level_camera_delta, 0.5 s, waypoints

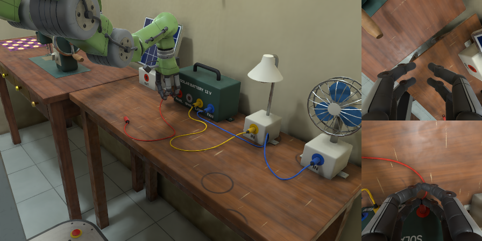R -36 469 1077, 6 100 5, -57 -1 82, 0, tips 19 -5 147, 18 6 147, -18 8 147, -18 -9 147. L -328 386 1284, 3 100 5, 100 -3 4, 24, tips 18 20 147, 18 -20 147, -18 -20 147, -18 20 146. Base. Camera 522, 1 47 88, 100 -2 0

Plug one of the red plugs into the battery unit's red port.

R497500498500500500501t500511495i500484492m500485493r500516493 L501500500500500500501t500500500i500500501m500500501r500500501 B500500500
